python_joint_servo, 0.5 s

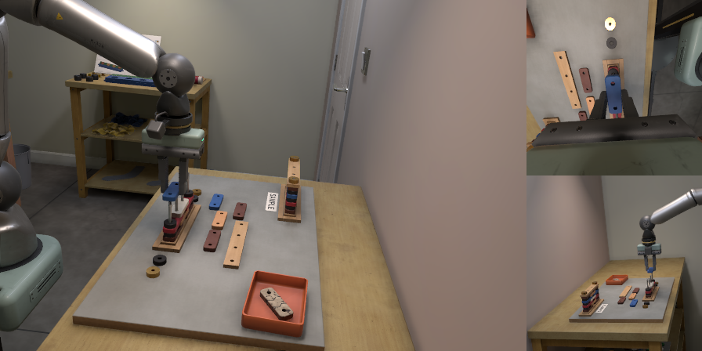R joints 60 1 -32 114 1 66 -91, 33 -387 137, 0 0 -100, 2 100 0, 25. Torso joints 404. Base. Camera -752 -579 501, 93 2 -38, 5 -99 8
arm.servo_j([1.041, 0.014, -0.556, 1.983, 0.012, 1.144, -1.580])
arm.gripper.move(0.025)
torso.move(0.404)
base.move(0.000, 0.000, 0.000)

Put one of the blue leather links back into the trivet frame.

arm.servo_j([1.043, 0.027, -0.558, 2.004, 0.021, 1.113, -1.589])
arm.gripper.move(0.023)
